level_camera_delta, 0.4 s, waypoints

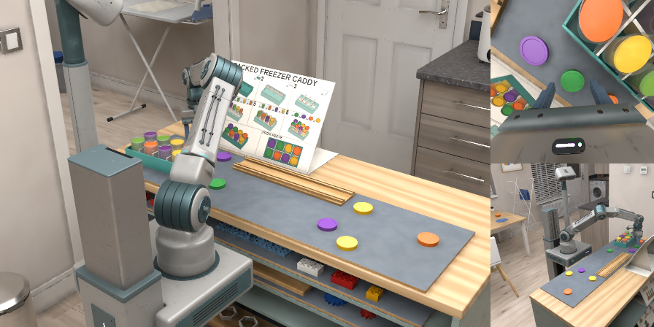R -172 859 1916, 1 100 -1, -98 1 -18, 68. Base. Camera 910, -1 44 90, 100 2 0

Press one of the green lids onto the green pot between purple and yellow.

R500527503500500500500
